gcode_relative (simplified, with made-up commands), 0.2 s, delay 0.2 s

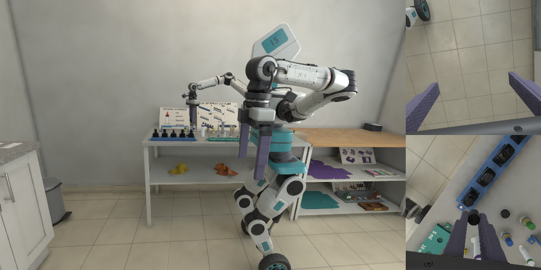R 508 -392 163, -1 0 -100, 49 -87 0, 19. L 386 600 245, 0 0 -100, 0 100 0, 128. Base. Camera 579 1082 469, -11 -96 -28, -99 10 4

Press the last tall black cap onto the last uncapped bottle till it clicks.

T1 G91 G1 X-0.3 Y0.4 Z-1.4 A0.0 B0.0 C0.0 S0.4
